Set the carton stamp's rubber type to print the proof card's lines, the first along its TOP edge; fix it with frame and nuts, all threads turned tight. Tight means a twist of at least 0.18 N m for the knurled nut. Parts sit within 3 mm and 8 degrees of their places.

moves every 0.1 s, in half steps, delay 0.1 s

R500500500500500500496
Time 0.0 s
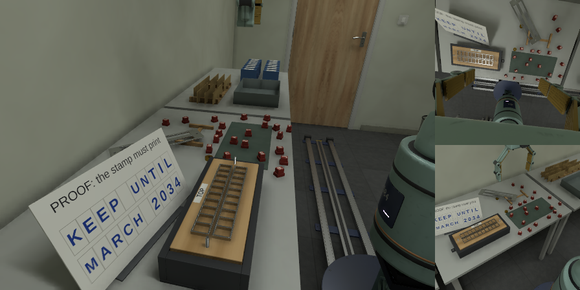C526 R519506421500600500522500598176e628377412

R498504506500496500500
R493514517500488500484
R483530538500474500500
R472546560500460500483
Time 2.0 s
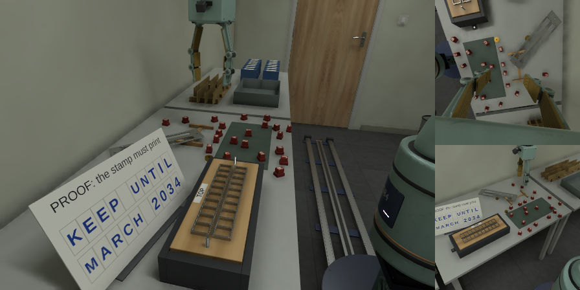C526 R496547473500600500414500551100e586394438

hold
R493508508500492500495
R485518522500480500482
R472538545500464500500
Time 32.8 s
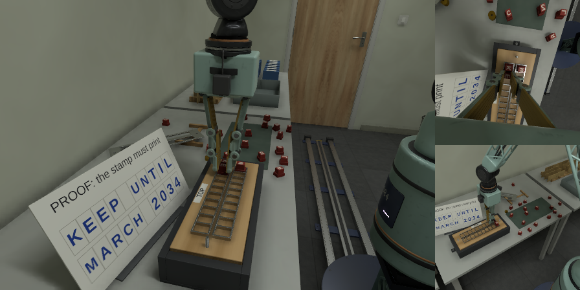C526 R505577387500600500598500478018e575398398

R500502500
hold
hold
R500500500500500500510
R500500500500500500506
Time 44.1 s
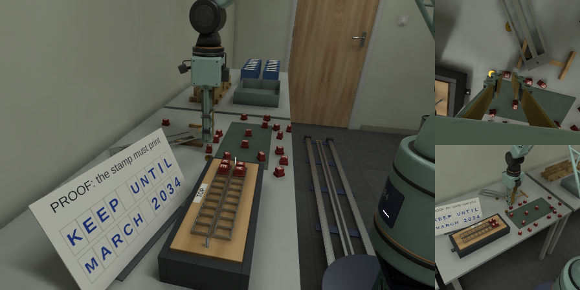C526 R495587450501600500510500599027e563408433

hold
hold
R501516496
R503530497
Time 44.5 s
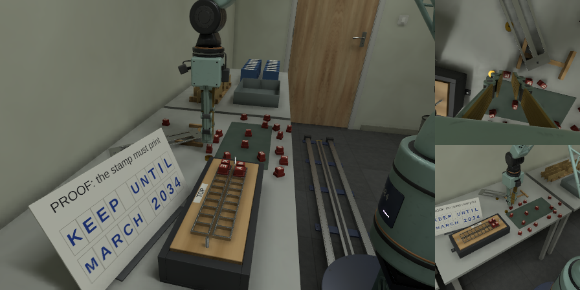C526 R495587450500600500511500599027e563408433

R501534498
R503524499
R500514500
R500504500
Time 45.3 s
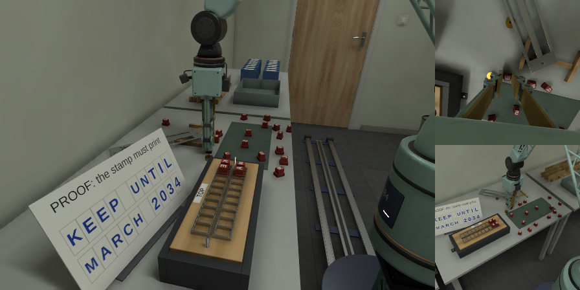C526 R495594449500600500511500599027e559411434

hold
hold
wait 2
R500500500500500500490
hold
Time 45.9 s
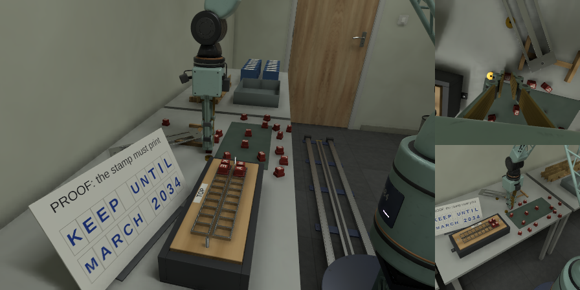C526 R495594449500600500511500599018e559411434

hold
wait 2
R500486500
R501470496500498500500
R504448478500488500500
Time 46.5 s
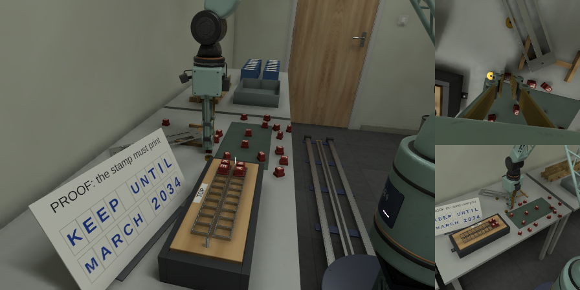C526 R495593449500600500511500599018e559410434

R505436455500472500500
R510440420501450498500
R512456393501434498500
R516464377499426497500
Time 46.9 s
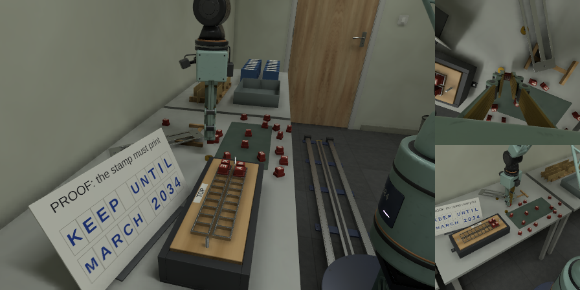C526 R496581440499600500489500599018e568403426

R517464378499426497500
R516464377496426499500
R516464377495426496500
R517464380495426496500
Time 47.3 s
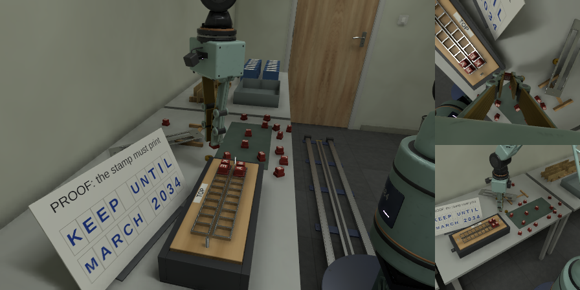C526 R499573413499600503438497579018e576397410

R515468384495428496500
R514478398494436498500
R510494414494448498500
R506522446494468498500
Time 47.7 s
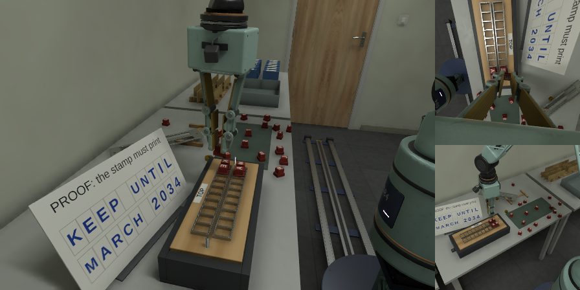C526 R503565389499600503407498537018e582394398

R502544477494486498500
R500544496
R500530500
R499516502499500502500
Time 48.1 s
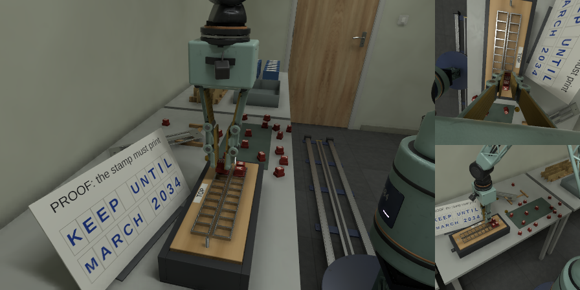C526 R504572381501600501402501522018e577397395

R502508501
hold
hold
R498500499
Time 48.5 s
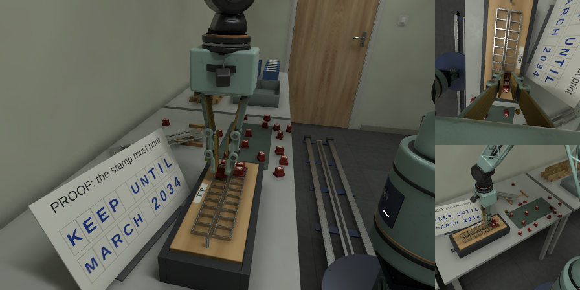C526 R504575382500600500402500522018e576398395

hold
hold
hold
R500502500
R500504500
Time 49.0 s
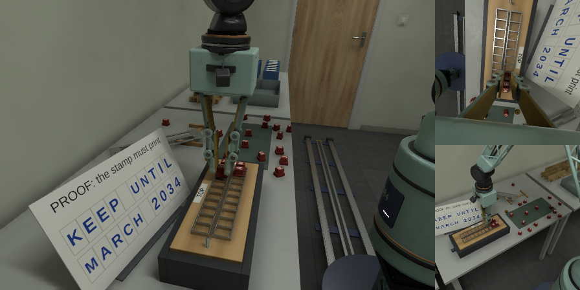C526 R504575381500600500402500522018e576398395

R500506500
R500506500
R500510500
R500512500
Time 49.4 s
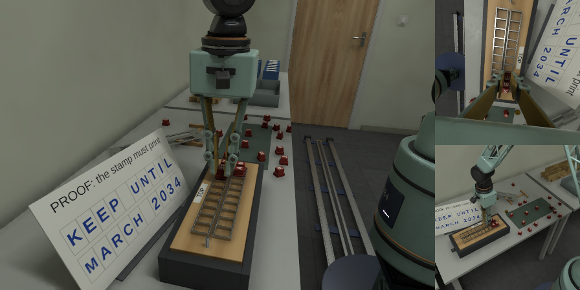C526 R504576381500600500402500522018e575398394

hold
R500504500
hold
hold
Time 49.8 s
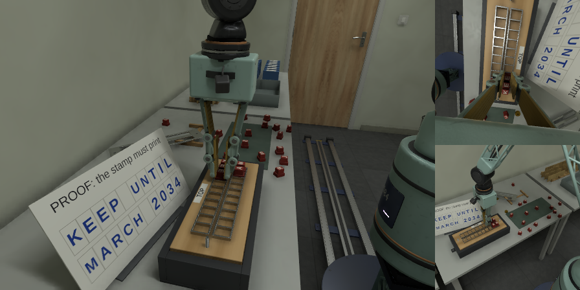C526 R504577381500600500402500522018e574399394

R500500500500500500510
R500500500500500500506
hold
hold
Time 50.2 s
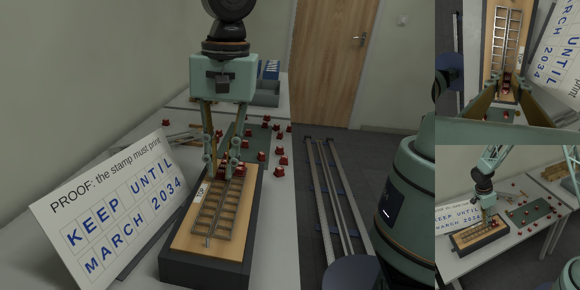C526 R504577381500600500402500522024e574399394

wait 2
R500486500
R504470501500504500500
R515456512500524500500
R527458524500550500500
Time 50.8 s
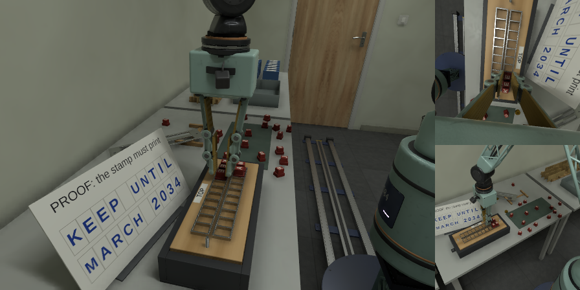C526 R504574382500600500403500523024e576397395

R543476534500570500500
R550500537501582498500
R553510540501586498500
R553510540501586498500
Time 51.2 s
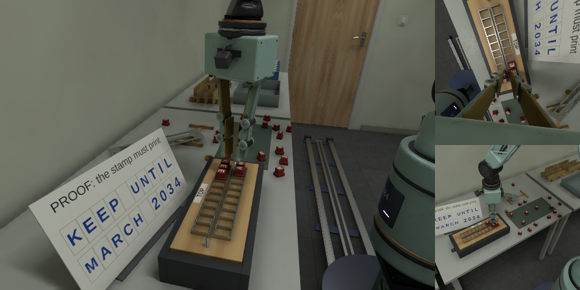C526 R512569388500600500425500566024e585392399

R553510540501586498500
R551512541501588498500
R553510540501588498500
R552508542501586498500
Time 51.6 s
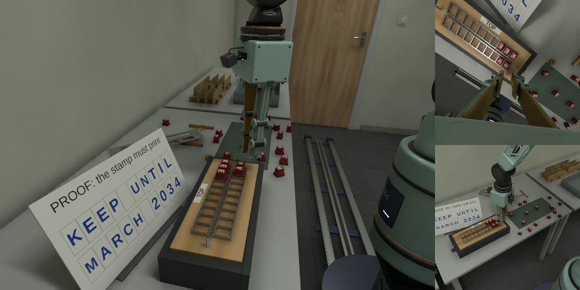C526 R523572397499600500482500598024e590389403

R552510542501586498503
R554510543501588496500
R555512541501590496500
R555516541503592497500
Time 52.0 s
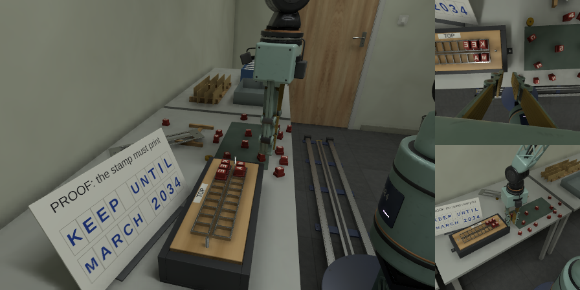C526 R535574406499600499547501588027e595387408

R551522539503586499500
R535540526503558499500
R518552514501530496500
R505548504
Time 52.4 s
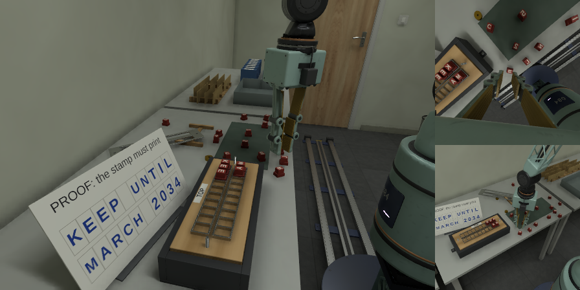C526 R546579414499600499589502546027e595387413

R504530501503502499500
R502516501
R500508500
hold
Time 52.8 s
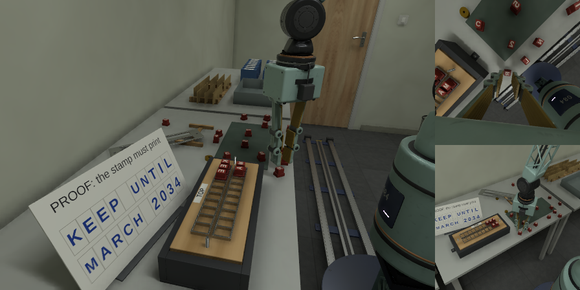C526 R546587414500600500591500541027e586391413

hold
hold
R500516500
R501530498
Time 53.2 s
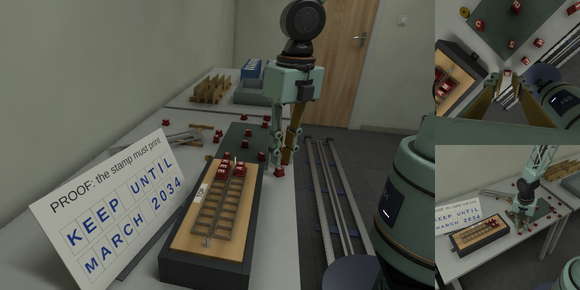C526 R546587415500600500591500542027e586391413

R499534497
R501524498
R500514500
hold
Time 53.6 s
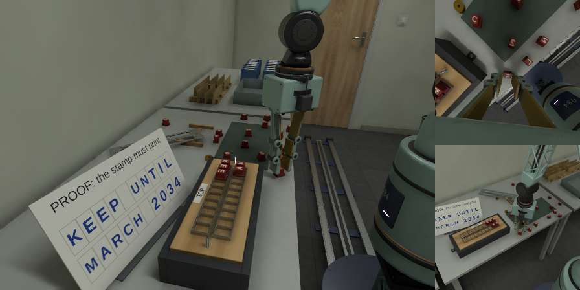C526 R546593414500600500591500542027e579395413

hold
R500500500500500500485
hold
hold
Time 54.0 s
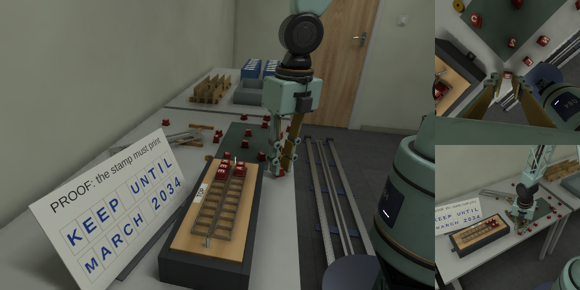C526 R546594414500600500591500542027e578396413

hold
hold
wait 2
R500500500500500500490
hold
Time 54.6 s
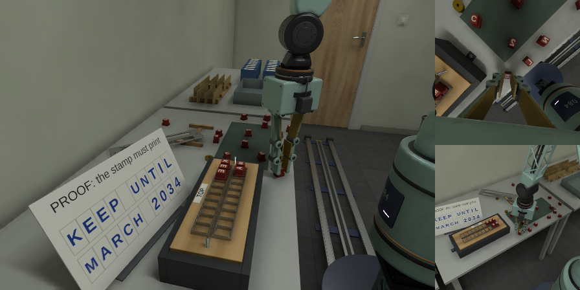C526 R546594414500600500591500542018e578396413

hold
hold
hold
R500482500
R499462497
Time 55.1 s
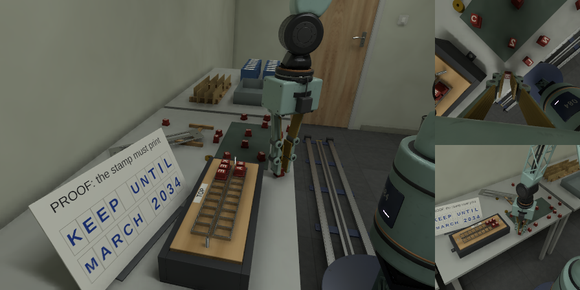C526 R546594414500600500591500542018e578396413

R496428494500502500500
R486408486500508500500
R461412457499524497500
R428438427499538497500
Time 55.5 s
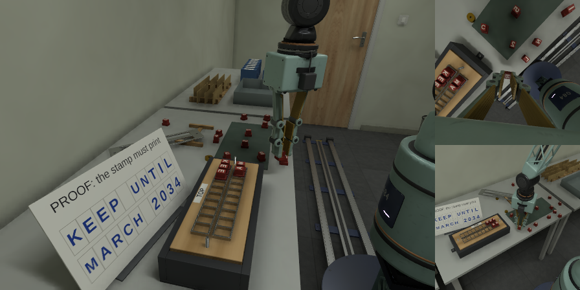C526 R544577412499600500593501537018e594388411

R409462409499546497500
R407474404497550501500
R409482404495550502500
R416486412495546502500
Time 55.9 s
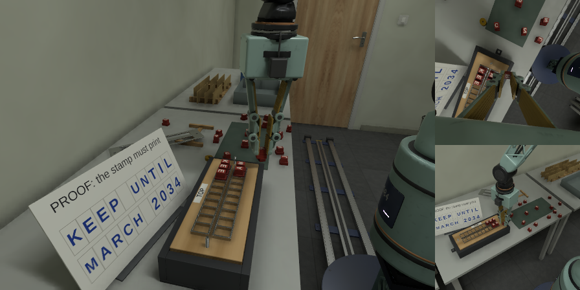C526 R526569393501600502600499502018e594388402

R434504432494536504500
R455526455494524504500
R476534478494512504500
R490530492
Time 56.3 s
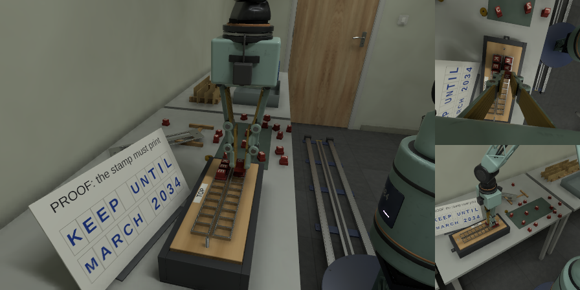C526 R513571380501600501598499479018e585393394

R498520499
R500512500
hold
hold
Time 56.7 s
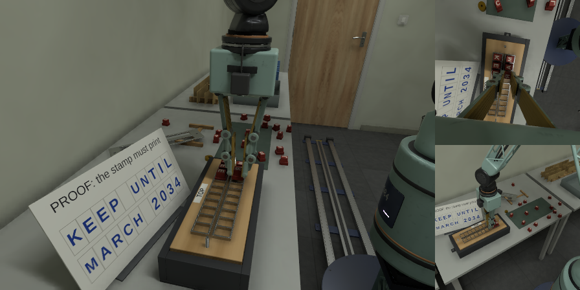C526 R513575379500600499598500478018e581395394

hold
R500502500
R499504502
R499506502
R500508500
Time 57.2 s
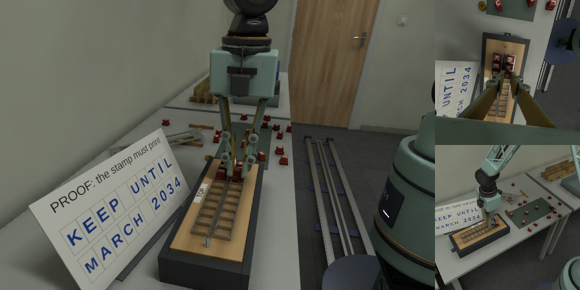C526 R513575379500600499598500479018e581395394

R500510500
R502510501
R502510501
hold
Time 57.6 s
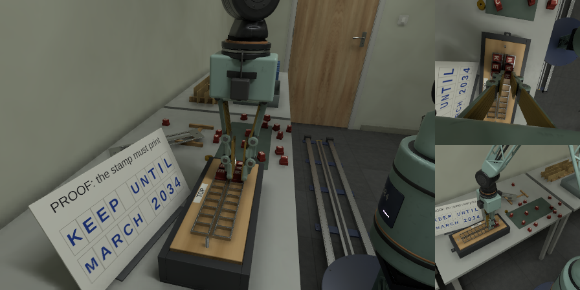C526 R513577380500600499598500479018e579396394

hold
hold
R498500499500500500510
R500500500500500500506
hold
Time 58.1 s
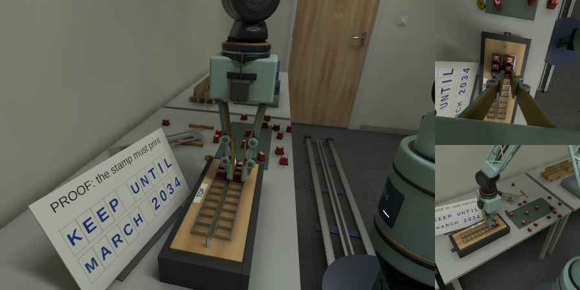C526 R513577380500600499598500479020e579396394

R500500500
hold
hold
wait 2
R500484500
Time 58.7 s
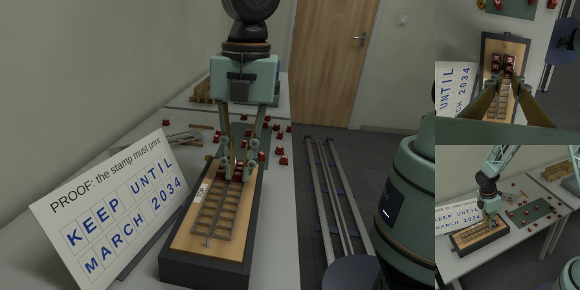C526 R513577380500600499598500479024e579396394

R500468504
R498458533500490500500
R493464568500478500500
R490484603500466500500
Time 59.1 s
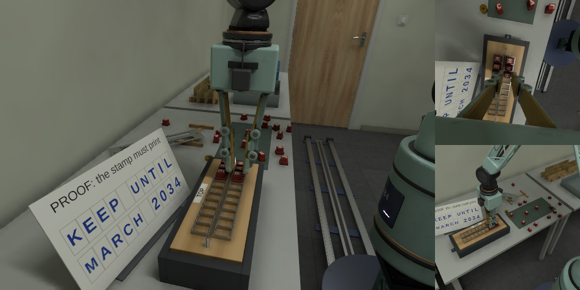C526 R513572382500600500598500482024e583393396

R488508624500460500500
R486520634503458499500
R486520636504456500500
R486520636504456501500
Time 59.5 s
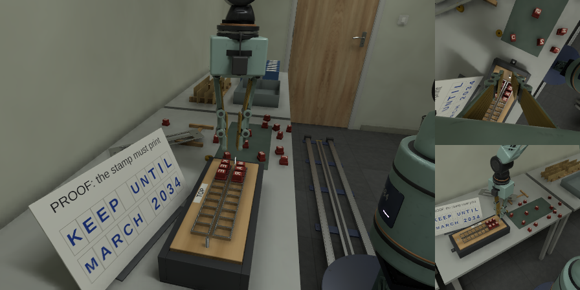C526 R510571407500600498600500510024e582393410

R487522637506456502500
R488520635506456500500
R488518635506456500503
R485522638506456500500
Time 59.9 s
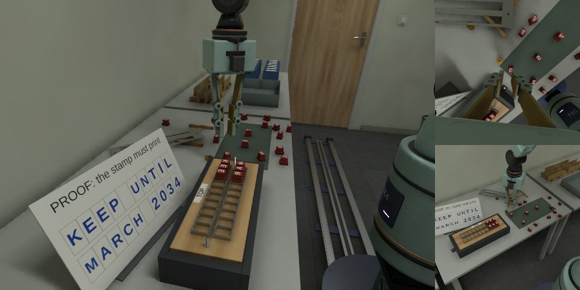C526 R507575436500600497591501543024e577397426

R488520635506456500500
R487520628506460502500
R490518620506462502500
R491520601508468501500
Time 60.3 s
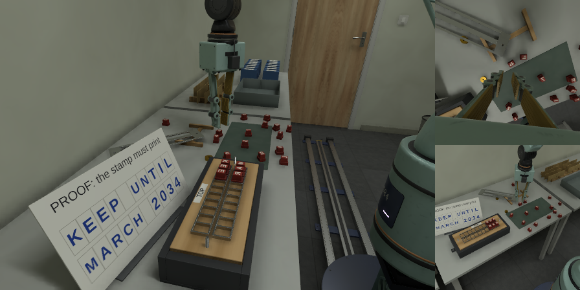C526 R504579465500600497572502569027e573403442

R492524576508476501500
R494526543506486500500
R498526516
R499520502
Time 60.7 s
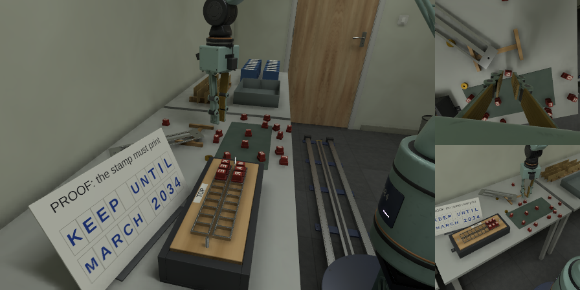C526 R503584482501600498558501582027e569408452

R501510498504500501500
R500504500
hold
hold
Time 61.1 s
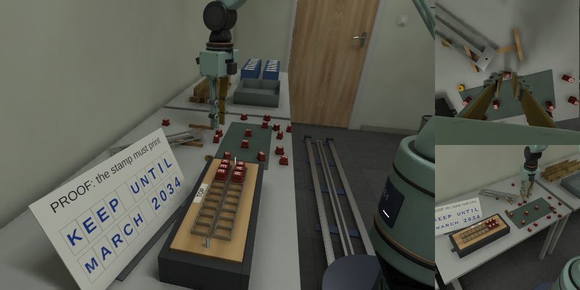C526 R503587482500600499557500582027e568409452

hold
R503516497
R504530495
R501534496
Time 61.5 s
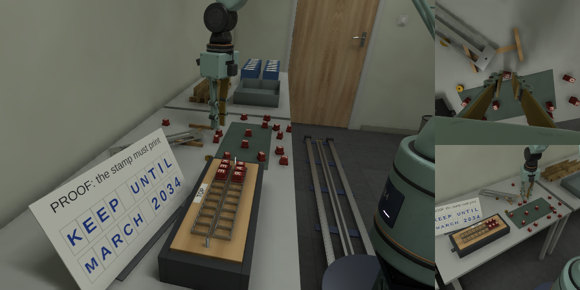C526 R503589482500600500557500582027e567409453

R500526500
hold
R500504500
hold
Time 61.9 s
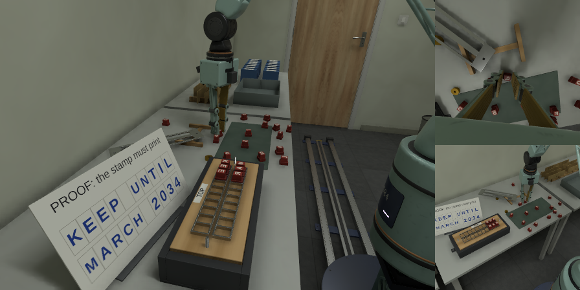C526 R503594482501600500557500582027e564412454

R500500500500500500485
hold
hold
hold
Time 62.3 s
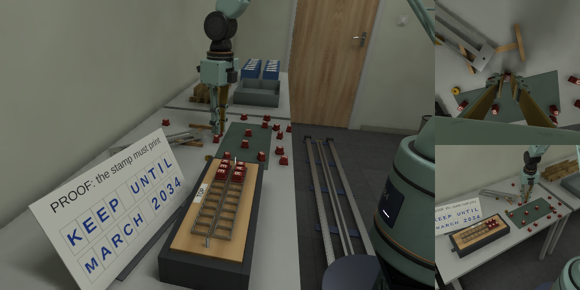C526 R504594482500600500557500582019e564412454

hold
hold
R500484500500500500490
R500468496500498500500
R500448472500486500500
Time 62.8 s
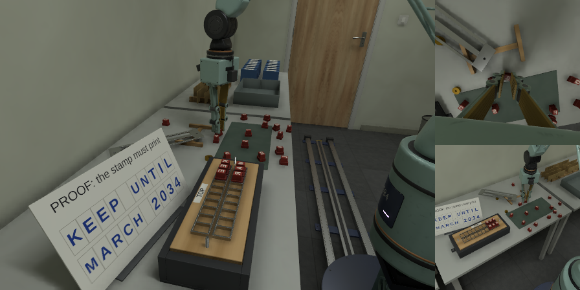C526 R503592482500600500557500582018e565411453

R499442442500470500500
R498448405500450500500
R498466379501436498500
R498476368499430497500
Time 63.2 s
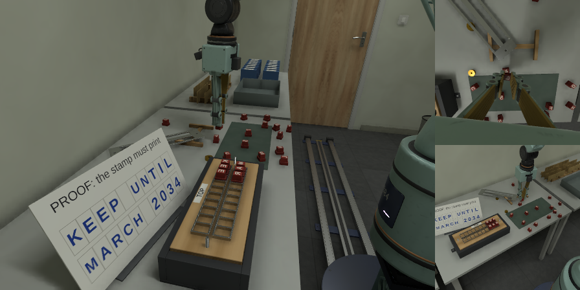C526 R503581467499600501532499595018e572404443

R500474367497430497500
R500476367494430498500
R500476367494430498500
R498476366494430498500
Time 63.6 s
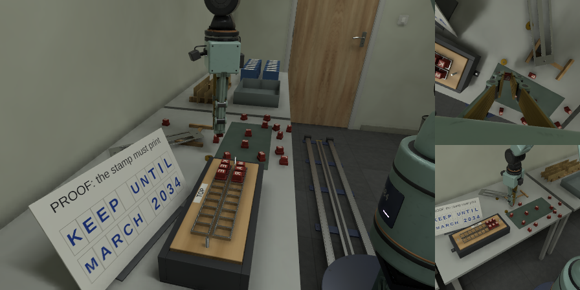C526 R503575438500600503479497598018e575398426

R498474366494430498500
R498474366494430498500
R498476366494430498500
R498476368494430498500
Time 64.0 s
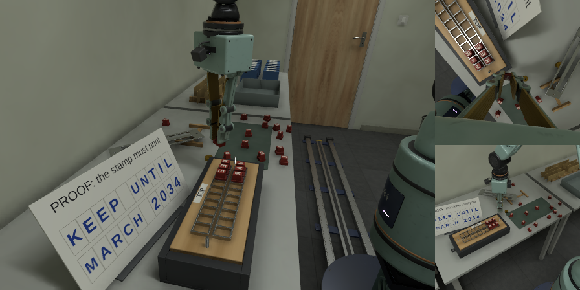C526 R503569409500600503433497574018e579395410

R499476371494432498500
R499482382494438498500
R499496399494448498500
R498524433494466498500
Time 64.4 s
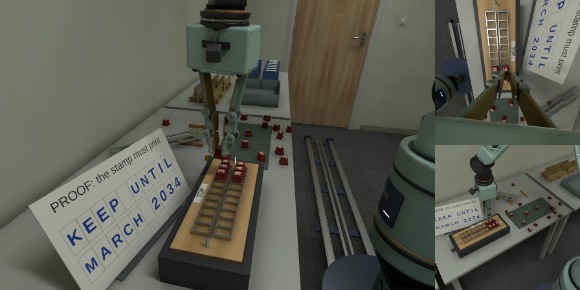C526 R503565382499600504406498534018e582394396

R498546467494482498500
R497546490
R500534500
R501520503
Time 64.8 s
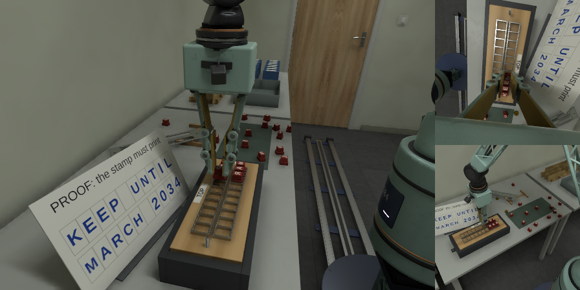C526 R502572376501600502402501522018e577398391

R500512500
hold
hold
hold
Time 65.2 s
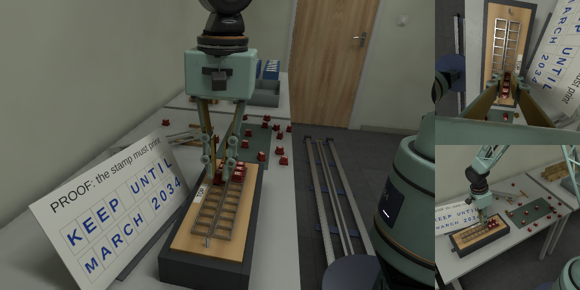C526 R502575376501600501402500522018e575399391

R500502500
R500504500
R500506500
R500508500
R500510500
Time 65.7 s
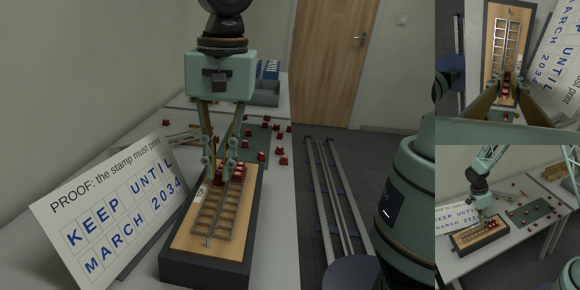C526 R502575376501600501402500522018e574399391

R500510500
R500506500
R500504500
hold
